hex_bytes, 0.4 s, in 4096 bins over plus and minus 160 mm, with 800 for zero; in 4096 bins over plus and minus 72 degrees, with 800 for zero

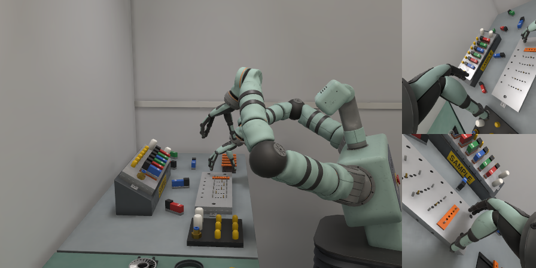R 87 491 1517, 0 100 1, -100 -1 7, 80, tips 12 -7 104, 17 85 105, 3 87 105. L 57 283 1206, 0 100 0, 91 0 -42, 81, tips 13 10 103, 18 -89 104, 3 -90 105. Base. Camera 549, 0 22 97, 100 0 0

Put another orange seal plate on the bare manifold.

35873A7BF7FF80282302080080080080080080080080080080C8017FD800800800000800800800800800800800800800800800800
